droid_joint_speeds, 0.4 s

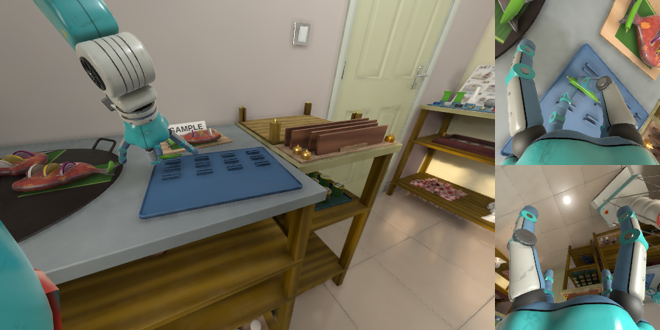R joints 66 98 -28 123 121 -110 -38, 301 -379 313, 0 0 -100, 0 100 0, 126, tips 0 -73 123, 72 0 123, 0 72 123, -72 0 123. L joints -55 135 20 136 -131 57 144, 314 472 45, 28 42 -86, 47 72 51, 6, tips 0 10 123, 75 0 122, 0 -10 123, -82 0 119. Torso joints 420. Base. Head 40 27. Camera 147 59 222, 68 57 -45, 64 -77 0

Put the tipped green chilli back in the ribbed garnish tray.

[0.00, 0.00, 0.00, 0.00, 0.00, 0.00, 0.00, 0.00, 0.000, 0.000, 0.000, 0.000, 0.000, 0.000, 0.000, 0.000, 0.000, 0.000, 0.000, 0.000, -0.07, 0.04, 0.03, 0.02, -0.07, 0.06, 0.11, 1.00, 0.000, 0.000, 0.000, 0.000, 0.000, 0.000, 0.000, 0.000, 0.000, 0.000, 0.000, 0.000, 0.000, 0.000, 0.000, 0.000, 0.00, 0.00]
